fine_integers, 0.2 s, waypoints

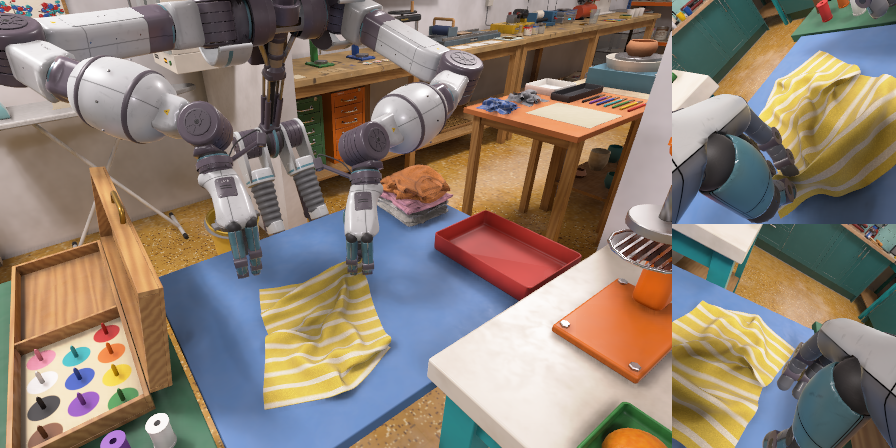R 659 -422 132, 0 1 -100, 97 -24 0, 49, tips 21 23 153, 30 93 155, 6 93 154. L 727 -208 59, -1 0 -100, -84 54 1, 0, tips 23 -52 151, 33 -69 154, 6 -65 152. Base. Camera 1302 -621 585, -73 46 -51, 55 83 -5
65880,-42171,13193,-24696,-19272,-82,4946,2110,2319,15326,2975,9301,15460,558,9307,15436,72651,-20849,5868,15052,-27530,-88,0,2283,-5216,15111,3346,-6904,15375,629,-6472,15188,0,0,0

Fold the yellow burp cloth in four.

66225,-40832,10386,-24873,-19053,-80,5169,2122,2263,15327,2973,9433,15459,560,9439,15434,72755,-20834,6063,14519,-27823,-93,0,2585,-8074,13713,2930,-4841,14453,663,-5918,14941,4,-2,0
